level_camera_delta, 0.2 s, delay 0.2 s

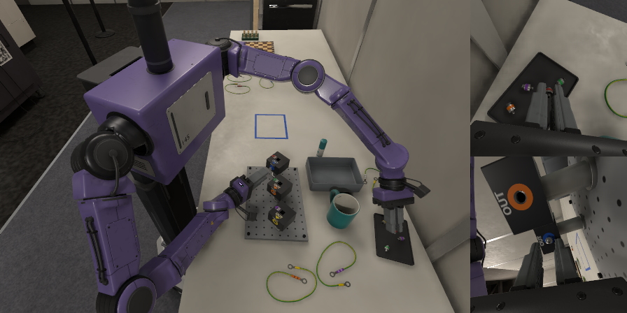R 75 673 537, 75 0 66, -9 99 10, 21. L 453 693 343, 10 77 -64, -99 0 -15, 11. Base. Camera 756, -2 73 68, 100 3 0

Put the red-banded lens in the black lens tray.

L497536497500500500497 B500500500
